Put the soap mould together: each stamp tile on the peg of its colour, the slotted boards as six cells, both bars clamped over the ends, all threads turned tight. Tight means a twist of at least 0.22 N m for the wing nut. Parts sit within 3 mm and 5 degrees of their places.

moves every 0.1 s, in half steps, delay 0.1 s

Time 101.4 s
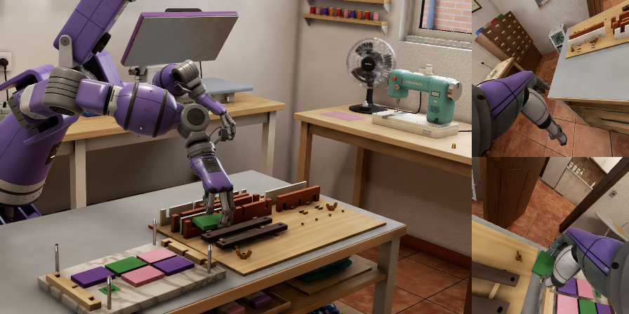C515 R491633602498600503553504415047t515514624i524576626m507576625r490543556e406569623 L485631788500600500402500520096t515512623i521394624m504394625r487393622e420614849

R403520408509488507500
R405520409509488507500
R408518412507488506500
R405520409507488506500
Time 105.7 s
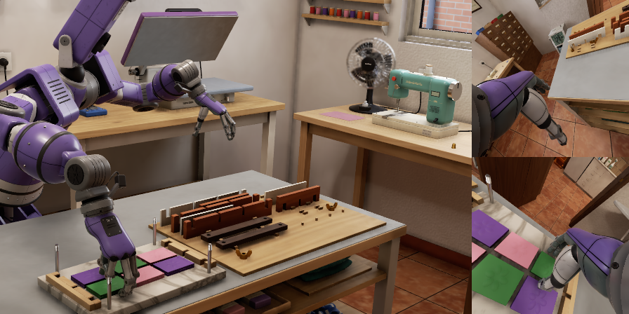C515 R444651558487598514569519430065t515506625i524587625m506585625r490541561e373586609 L485631788500600500402500520096t515512623i521394624m504394625r487393622e420614849

R501488498
R500472500r500500502
R500464500i500497500
R500466500i500495501r500500501
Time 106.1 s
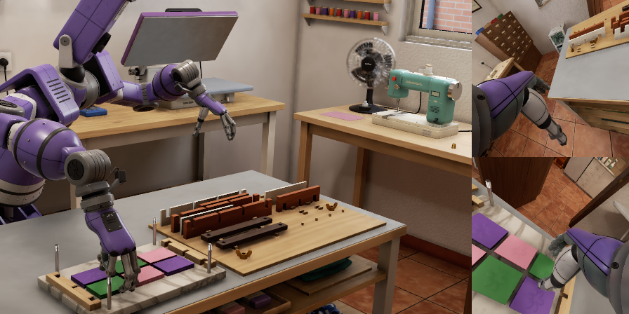C515 R444647557487598514569519430067t515507625i524592625m506586625r490540565e372585609 L485631788500600500402500520096t515512623i521394624m504394625r487393622e421614849

R500480500i500495501
hold
R500500500
hold
R500498500
R500488500
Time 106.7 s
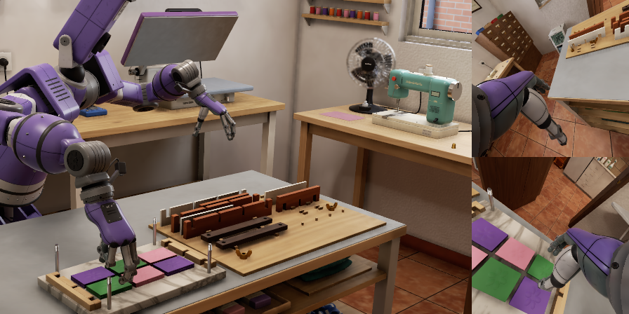C515 R444644557487598514569519430065t515507625i524587626m506586625r490540566e372584609 L485631788500600500402500520096t515512623i521394624m504394625r487393622e421614849

R500474500
R500452500
R500438500
R502432501
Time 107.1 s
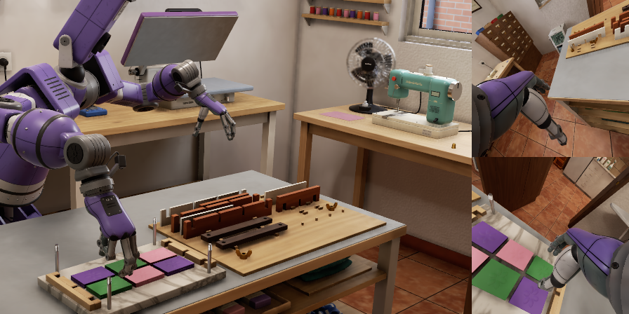C515 R444639557487598514569519430064t515507625i524587626m506586625r490540566e372583609 L485631788500600500402500520096t515512623i521394624m504394625r487393622e421614849

R502438501e508486502
R500448500e506490502
R498466499
R500484500
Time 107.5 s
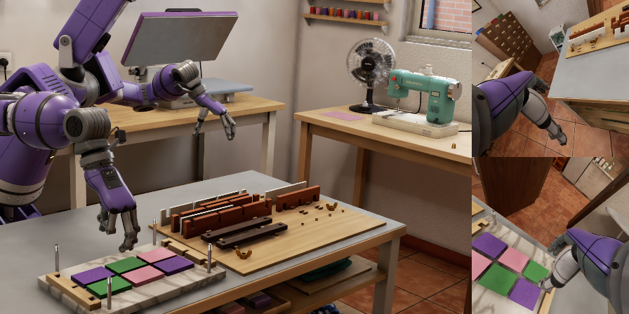C515 R444626557487598514569519430064t515507625i524587626m506586625r490540566e372580610 L485631788500600500402500520096t515512623i521394624m504394625r487393622e421614849

hold
hold
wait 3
R498500499
R495498496
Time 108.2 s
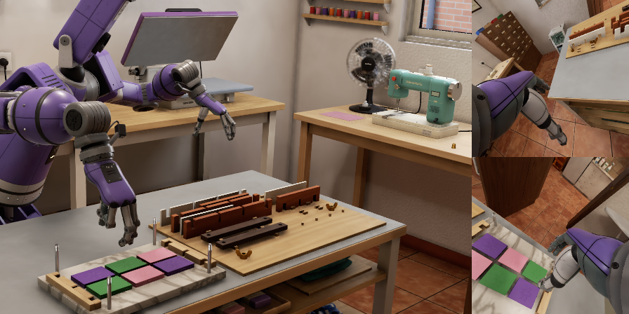C515 R444624557487598514569519430064t515507625i524587626m506586625r490540566e373579610 L485631788500600500402500520096t515512623i521394624m504394625r487393622e420614849

R488496492498502499500
R483494487498504499500
R475494485497506497500
R472494482497506497500
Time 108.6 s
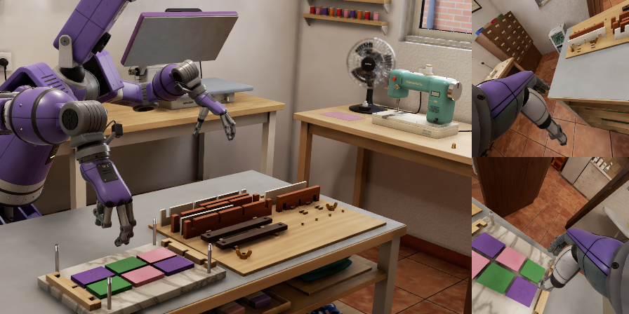C515 R442623556488598514568518429064t515507625i524587626m506586625r490540566e371580610 L485631788500600500402500520096t515512623i521394624m504394625r487393622e420614849

R466496480496506499500
R463496477494506498500
R459500476495508496500
R458504478495508496500
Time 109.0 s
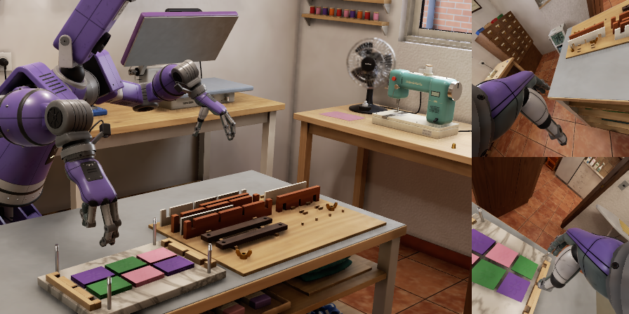C515 R436622552490599511565515426064t515507625i524587626m506586625r490540566e366583609 L485631788500600500402500520096t515512623i521394624m504394625r487393622e420614849

R460508480495508496500
R464514481497508495500
R469518485497508495500
R476524489497506495500e476536504
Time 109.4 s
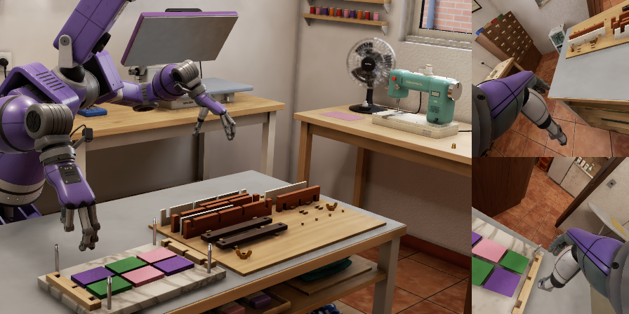C515 R428623547494599508561510422064t515507625i524587626m506586625r490540566e360588609 L485631788500600500402500520096t515512623i521394624m504394625r487393622e420614849

R487526494498504493500e485552502 Le501504498
R500530500498504493500e495560505
R521534508497502489500e507572504
R539542517497500489500e519580505
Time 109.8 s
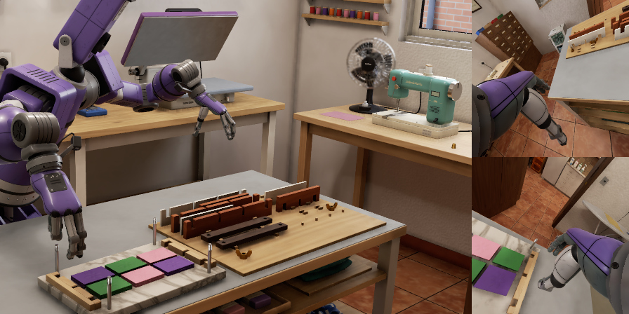C515 R424627545498600507558506419064t515507625i524587626m506586625r490540566e356596609 L485631788500600500402500520096t515512623i521394624m504394625r487393622e421614848

R554528523497498489500e529566506
R568518532499496487500e540556507
R588514543502496484500e551554510
R607506557503494482500e561548511
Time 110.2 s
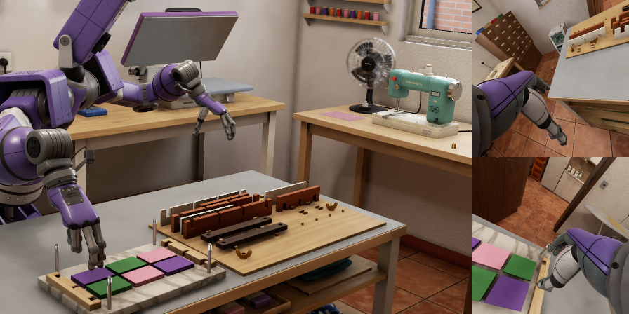C515 R434634550507600506560501420064t515507625i524587626m506586625r490540566e361611611 L485631788500600500402500520096t515512623i521394624m504394625r487393622e421614848

R624494570504494480500e573542514
R632480583505492481500e582532517
R641462598506490479500e588518519
R643446611504488478500e592506520
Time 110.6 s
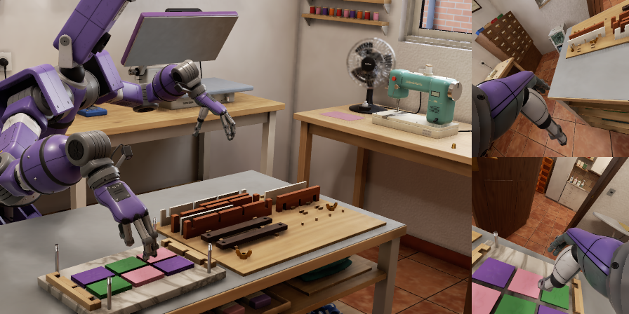C515 R459633564519598509563495422064t515507625i524587626m506586625r490540566e376619614 L485631788500600500402500520096t515512623i521394624m504394625r487393622e421614848

R641434625504486480500e597494523
R638430643504484485500e600484528
R627434662507484491500e599472532
R608454670506486500500e590468536
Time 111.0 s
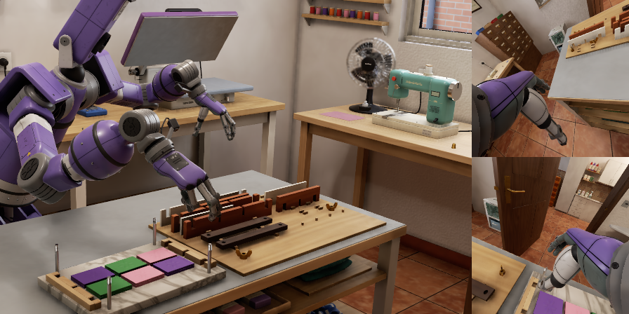C515 R489621590530594515569489429064t515507625i524587626m506586625r490540566e397618619 L485631788500600500402500520096t515512623i521394624m504394625r487393622e421614848

R586476668506488508500e579464537
R561498652504492514500e569466536
R542512639503496519500e557464533
R530518623500498521500e551466533
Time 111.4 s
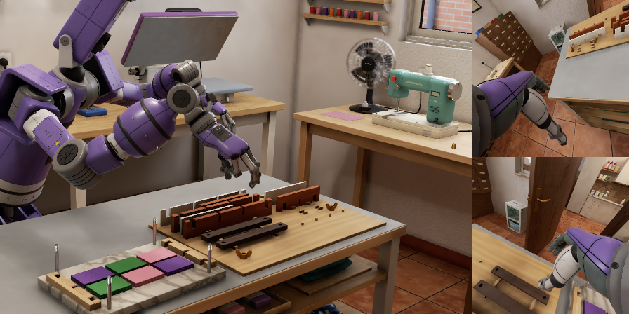C515 R507615625524595521575495434064t515507625i524587626m506586625r490540566e414611627 L485631788500600500402500520096t515512623i521394624m504394625r487393622e421614848

R520516605496502520500e547466534
R512516597493502517500e543466533
R504512582490504514500e536466529
R499512568488506513500e530468527
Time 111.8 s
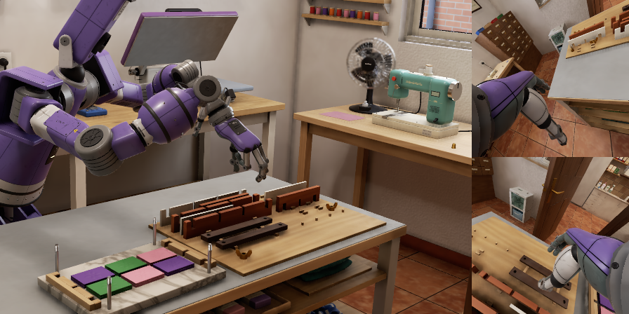C515 R511618648511598518575504433064t515507625i524587626m506586625r490540566e423604633 L485631788500600500402500520096t515512623i521394624m504394625r487393622e421614848

R499510556489506511500e525468524
R498508545489506509500e523470523
R496506536488506507500e517474519
R496504528488508505500e515480519
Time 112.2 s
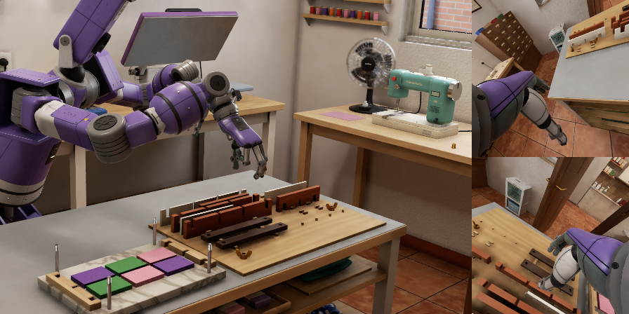C515 R511620660503600509571504430064t515507625i524587626m506586625r490540566e429598639 L485631788500600500402500520096t515512623i521394624m504394625r487393622e421614848

R496502522491506504500e514482516
R498500516493504504500e511484513
R499500512495502503500e507490510
R498500506498502501500e505492505
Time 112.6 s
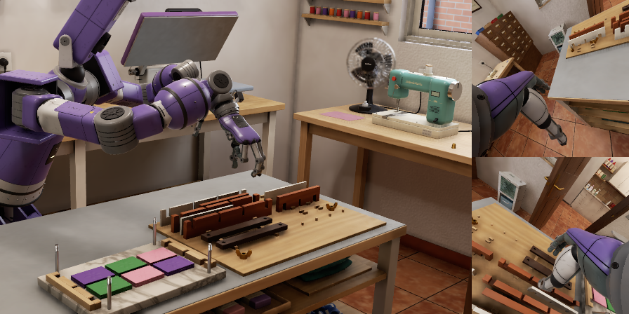C515 R510621665501600502568501427064t515507625i524587626m506586625r490540566e431594642 L485631788500600500402500520096t515512623i521394624m504394625r487393622e421614848

hold
hold
hold
R500512500t500503500i500497500m500496500
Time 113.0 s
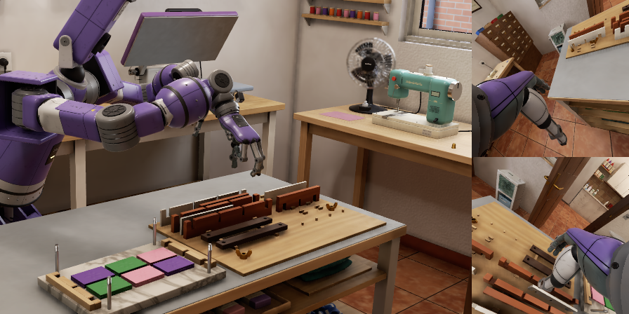C515 R509621665500600500567500426064t515507625i524587626m506586625r490540566e432593643 L485631788500600500402500520096t515512623i521394624m504394625r487393622e421614848

R500528500t500509500i500492500m500491500
R498550499498500499500t500511500i500489500m500488500
R499562498t500511500i500489500m500488500
R499572498t500510500i500488500m500488500
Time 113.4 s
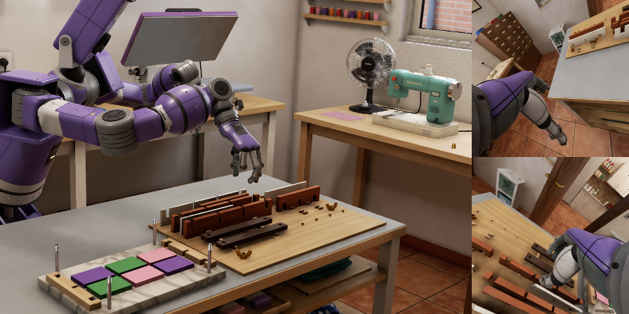C515 R509628665500600500567500426046t515516625i524577626m506576625r490540566e431596642 L485631788500600500402500520096t515512623i521394624m504394625r487393622e421614848

R500564500t500510500i500494500m500495500
R500550500t500503500i500494500m500496500
R498534499t500504500
R498516499500502500500t500503499i500496499m500497499
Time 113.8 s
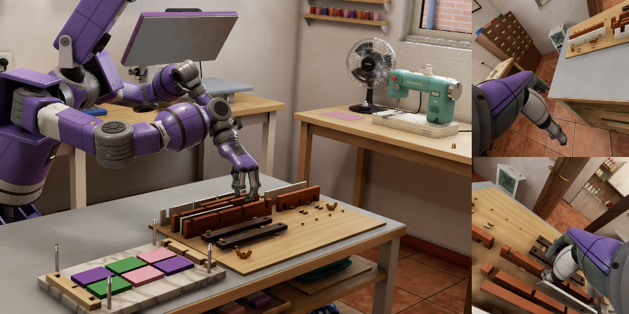C515 R509640665500600500567500426028t515525625i524568626m506568625r490540566e430603641 L485631788500600500402500520096t515512623i521394624m504394625r487393622e421614848

Rt500502500i500499500m500499500
hold
Ri500501500
R500502500
R502510501
R500522500500498500500e500504500
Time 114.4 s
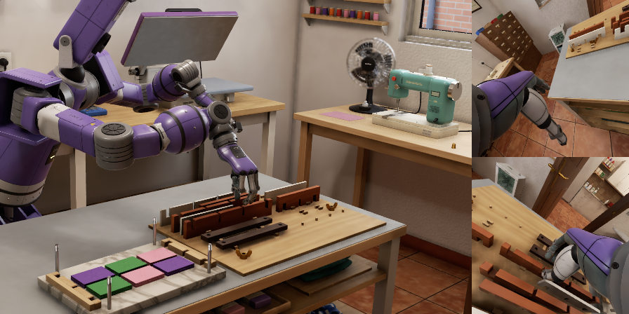C515 R509641665500600500567500426025t515527625i524566625m506566625r490540566e430604641 L485631788500600500402500520096t515512623i521394624m504394625r487393622e421614848

R500530500e497506497
R500532500
R500528500
R500520500
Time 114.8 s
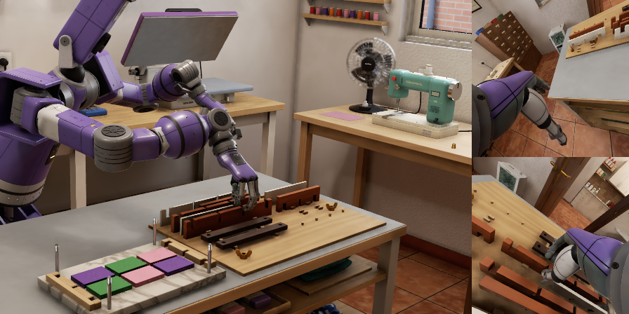C515 R509647665500600500567500426025t515527625i524566625m506566625r490540566e429606641 L485631788500600500402500520096t515512623i521394624m504394625r487393622e421614848

R500512500
hold
hold
hold
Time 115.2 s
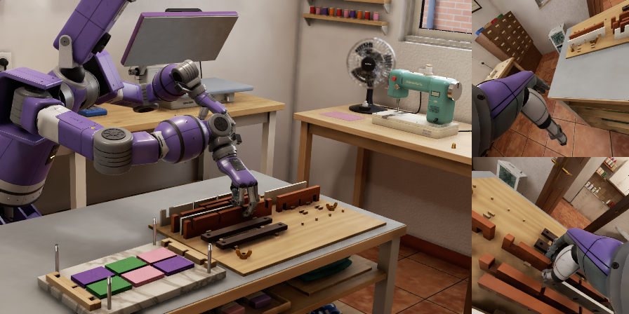C515 R509650665500600500567500426025t515527625i524566625m506566625r490540566e429607641 L485631788500600500402500520096t515512623i521394624m504394625r487393622e421614848

Rt500506500i500495500m500495500
hold
Rt500506500i500495500m500495500
Rt500505500i500495500m500495500
Rt500505500i500495500m500495500
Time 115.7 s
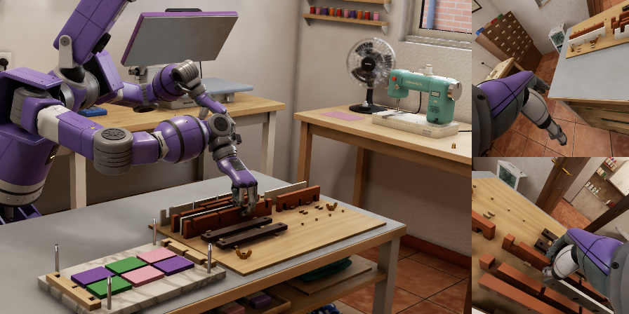C515 R509650665500600500567500426013t515533625i524561625m506561625r490540566e429607641 L485631788500600500402500520096t515512623i521394624m504394625r487393622e421614848

Rt500506500i500495500m500495500
Rt500501500i500495500m500499500
Rt500509497i499497499m500497498r500500499
Rt501517494i498494497m500493496r500500497
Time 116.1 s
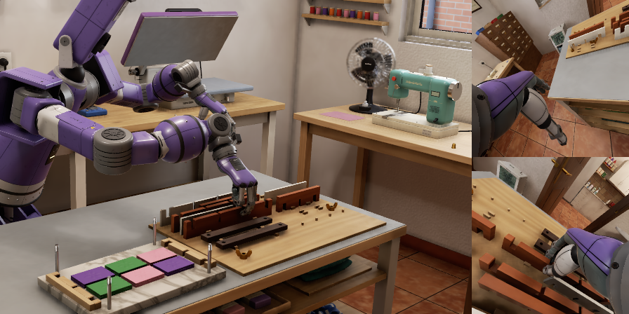C515 R509649665500600500567500426009t515534626i524557626m506558626r490540566e429607641 L485631788500600500402500520096t515512623i521394624m504394625r487393622e421614848

Rt502523491i498491496m499490495
R500490500i498490496r500500497
R500472500m499490495r500500497
R500448500i498489496
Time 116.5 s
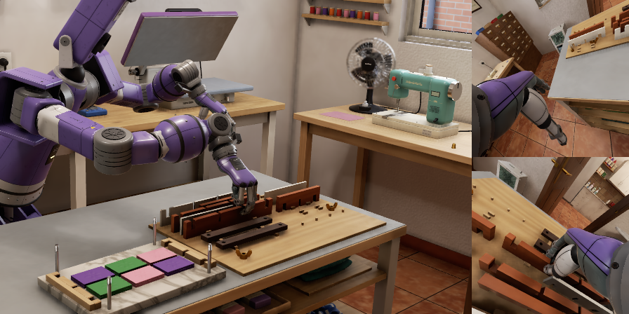C515 R509648665500600500567500426006t515537624i523558625m506558625r490540563e429607641 L485631788500600500402500520096t515512623i521394624m504394625r487393622e421614848

R499426498r500500497
R494416486
R485422465r500501497e484458475
R472446436
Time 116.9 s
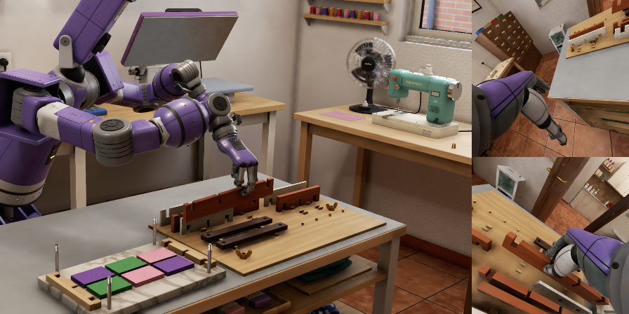C515 R508634663500600500567499426006t515537624i524557625m506558625r490540559e430601640 L485631788500600500402500520096t515512623i521394624m504394625r487393622e421614848

R460474406
R451500386t503520492r500501498
R450508382499498502500
R450512384e421500440
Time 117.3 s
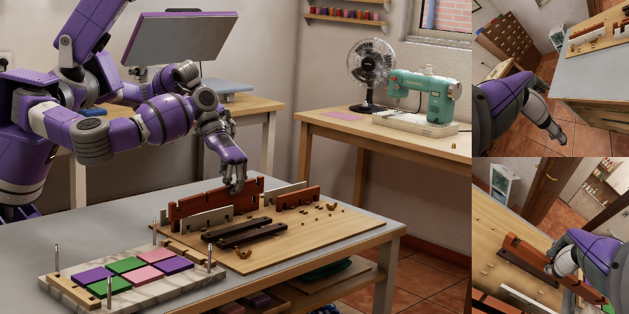C515 R500629643500600500568499426006t515537624i524557625m506558625r490542557e419598629 L485631788500600500402500521096t515512623i521394624m504394625r487393622e421614848

R448512383r500501499e420496446
R448510383e421498455
R450510384e425498462
R449512380
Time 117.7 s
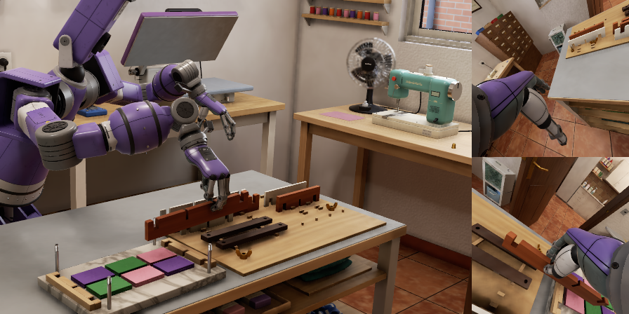C515 R489632619500600499568500427006t515537624i524557625m506558625r490543555e403599617 L485631788500600500402500520096t515512623i521394624m504394625r487393622e421614848

R450512384
R450510384499498502500
R448512381
R451512386
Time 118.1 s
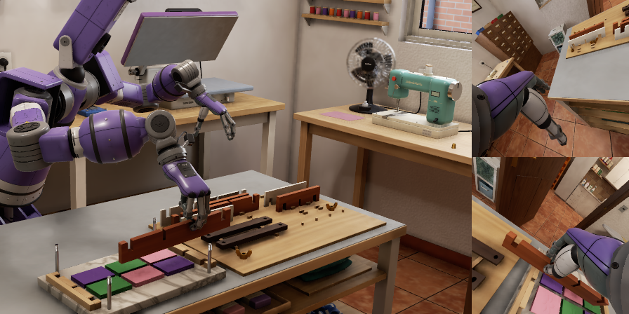C515 R479634595499600500569500428006t515537624i524557625m506558625r490543555e389598612 L485631788500600500402500520096t515512623i521394624m504394625r487393622e421615848

R455510396
R465506419
R475506443e484492498
R486504467
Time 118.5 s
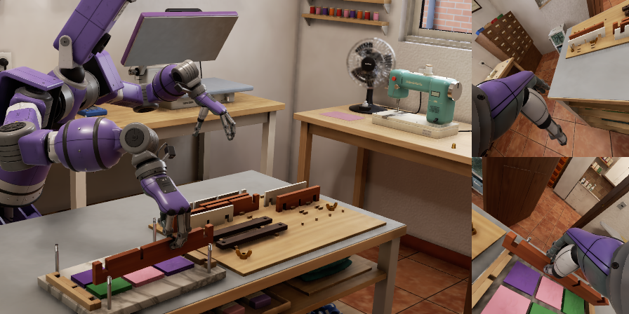C515 R471637575499600500569501428006t515537624i524557625m506558625r490543555e382598610 L485631788500600500402500520096t515512623i521394624m504394625r487393622e421615848

hold
hold
hold
hold
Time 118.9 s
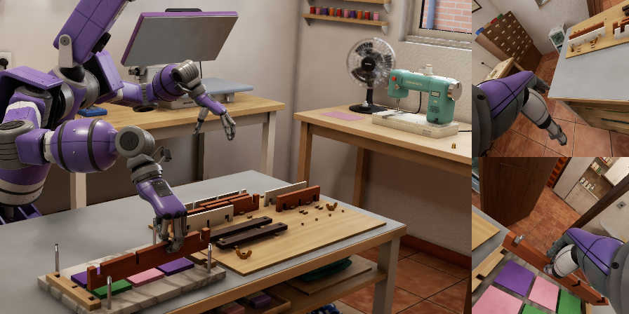C515 R470637572499600499569500428006t515537624i524557625m506558625r490543555e381597610 L485631788500600500402500520096t515512623i521394624m504394625r487393622e420614848

R499508502497498495500
R499516502494496490500
R498520501
R499518502
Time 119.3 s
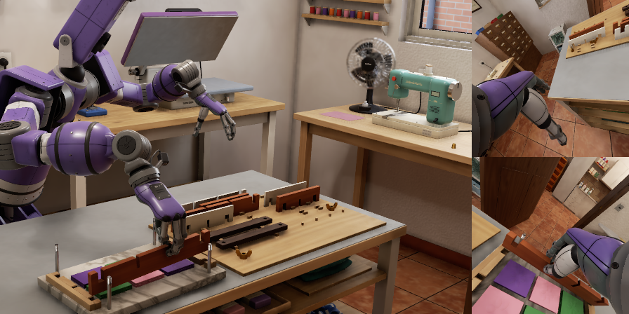C515 R470639572503600497570496429006t515537624i524557625m506558625r490543555e379598609 L485631788500600500402500520096t515512623i521394624m504394625r487393622e421614848

R501516502
R500514500
R500508500
hold
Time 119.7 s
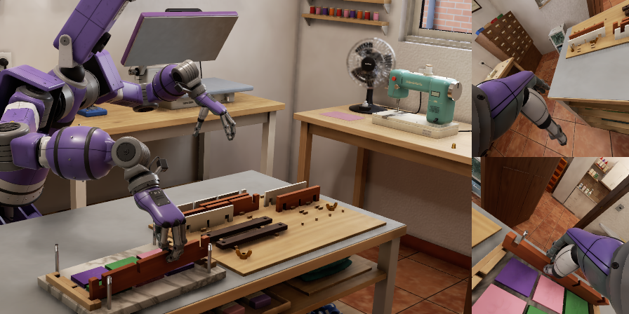C515 R470642572503600497570496429006t515537624i524557625m506558625r490543555e378598609 L485631788500600500402500520096t515512623i521394624m504394625r487393622e421614848

hold
hold
R498502499498500499500
R495508496
R497512497498500501500
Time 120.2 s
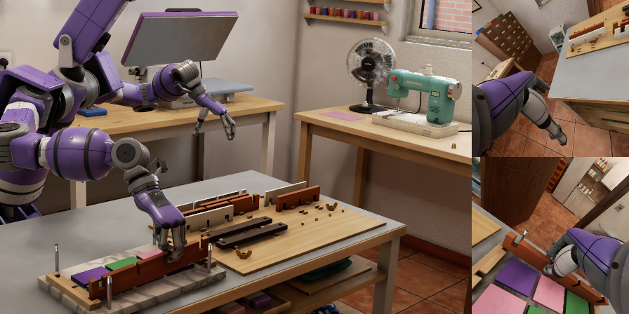C515 R470643572504600496570495429006t515537624i524557625m506558625r490543555e378599609 L485631788500600500402500520096t515512623i521394624m504394625r487393622e421614848

R498512499497500503500
R501510502497500503500
R501510502495500505500
R503510503
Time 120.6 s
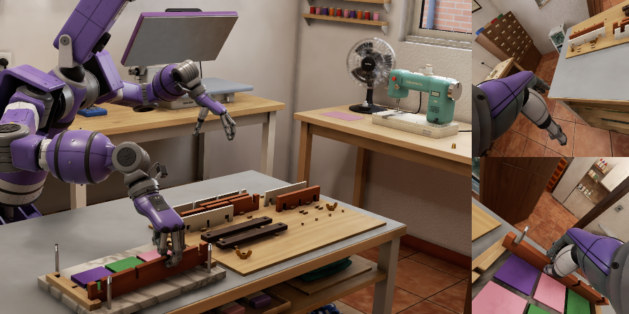C515 R469645572502600495570495429006t515537624i524557625m506558625r490543555e377599609 L485631788500600500402500520096t515512623i521394624m504394625r487393622e421614848

R504508501497500503500
R502504501
hold
hold
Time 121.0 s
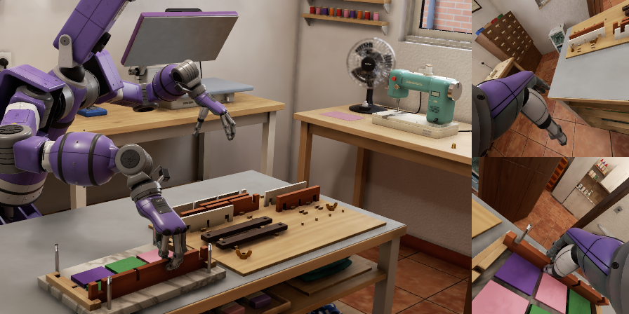C515 R470647572500600493570495429006t515537624i524557625m506558625r490543555e379600610 L485631788500600500402500520096t515512623i521394624m504394625r487393622e421614848

Rt502510497i499494498m500495498
R500500500t500499500i500499500m500499500
Ri500501500m500501500
Rt500499500i500502500m500502500
Rt500499500i500503500m500503500
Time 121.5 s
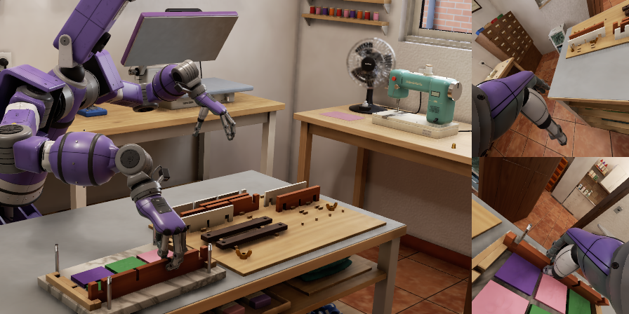C515 R470647572500600493570495429010t515534625i524559626m506559626r490543555e379600610 L485631788500600500402500520096t515512623i521394624m504394625r487393622e421614848

Rt500498500i500503500m500503500
Rt500492500i500507500m500506500r500499504
Rt500493500i500505500r500499505
Rr500499506
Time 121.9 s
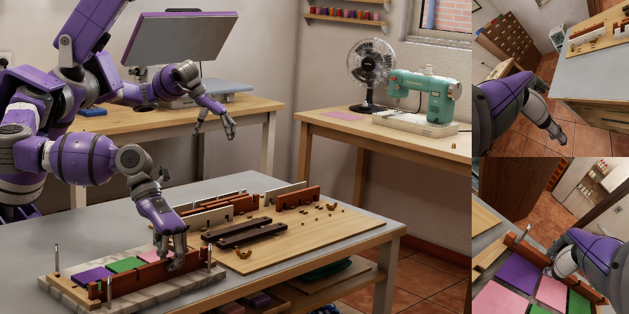C515 R470647572500600493570495429019t515530625i524564626m506564626r490542557e379600610 L485631788500600500402500520096t515512623i521394624m504394625r487393622e421614848

Rt500499500r500499506
Rr500499505
Rr500499504
R500494500
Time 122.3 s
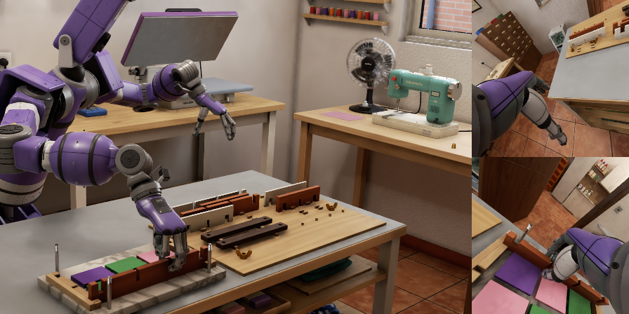C515 R470647572500600493570495429024t515527625i524566626m506566626r490541565e379600610 L485631788500600500402500520096t515512623i521394624m504394625r487393622e421614848

R500480500
R500470500
R500470500
R500480500
